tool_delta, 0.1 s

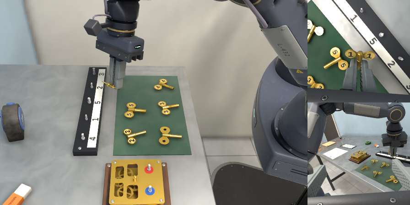R 263 270 779, -58 7 -81, -79 16 59, 110. L -71 444 584, -9 97 -24, -74 9 66, 5. Base. Camera 510, 3 65 76, 100 -5 0

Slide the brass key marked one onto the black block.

R500500500500500500500 L513499501502519495495 B500500500
